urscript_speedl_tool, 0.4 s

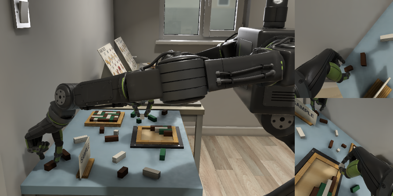R -17 341 958, 0 100 1, -100 0 6, 4, tips 15 33 124, 16 58 126, 7 45 63, -10 43 56, -22 41 51. L -278 381 697, 0 100 0, 94 0 -35, 20, tips 15 -22 124, 15 -71 125, 6 -43 74, -10 -40 66, -21 -39 60. Base. Camera 419, 0 28 96, 100 -1 0

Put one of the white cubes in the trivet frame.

speedl(in_tool([0.092, -0.177, 0.023, -0.01, 0.01, -0.16]), a=5) # right
rq_move(255) # right
set_thumb([0.000, 0.000, 0.000]) # right
set_index([0.000, 0.000, 0.000]) # right
set_middle([0.000, 0.000, 0.000]) # right
set_ring([0.000, 0.000, 0.000]) # right
set_little([0.000, 0.000, 0.000]) # right
speedl(in_tool([0.000, 0.000, 0.000, 0.00, 0.00, 0.00]), a=5) # left
rq_move(202) # left
set_thumb([0.000, 0.000, 0.000]) # left
set_index([0.000, 0.000, 0.000]) # left
set_middle([0.000, 0.000, 0.000]) # left
set_ring([0.000, 0.000, 0.000]) # left
set_little([0.000, 0.000, 0.000]) # left
set_base([0.000, 0.000, 0.000])
